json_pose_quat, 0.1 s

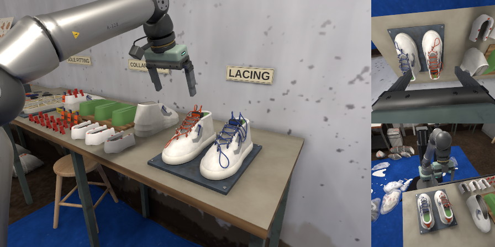R 572 28 239, 35 0 -94, -1 100 0, 110. Base. Camera 69 -349 374, 77 52 -36, 56 -83 0
{"arm": {"position": [0.572, 0.028, 0.239], "rotation": [0.178, -0.003, 0.984, 0.000], "gripper": 0.110}, "base": [0.000, 0.000, 0.000]}

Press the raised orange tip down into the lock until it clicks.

{"done": true}
